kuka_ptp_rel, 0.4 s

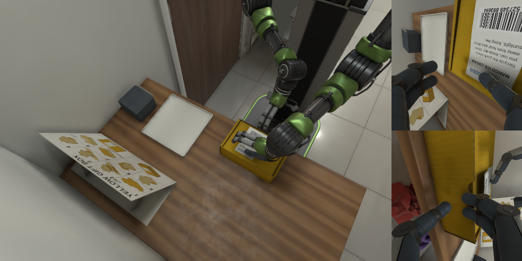R joints -50 -15 103 -17 -76 54, 418 -10 65, 87 -2 -49, 49 -1 87, 15, tips 0 -17 146, 12 15 147, -12 15 147. L joints -15 20 77 9 -97 -75, 562 -31 125, -4 -75 -66, -2 66 -75, 59, tips 0 41 146, 12 -35 147, -12 -35 146. Torso joints 775. Base. Camera 930 103 979, -34 -32 -88, -55 83 -9

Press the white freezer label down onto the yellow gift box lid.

R: PTP_REL {A1 0.29, A2 0.19, A3 -0.37, A4 -0.01, A5 0.30, A6 -0.23}
R: GRIP(15.0)
L: PTP_REL {A1 -0.78, A2 -4.82, A3 6.99, A4 0.02, A5 -1.94, A6 1.10}
L: GRIP(77.3)
L: SET_thumb({thumb_x 0.0, thumb_y -3.3, thumb_z 1.1})
SET_base({forward 0.4, left 0.0, turn_left -0.01})
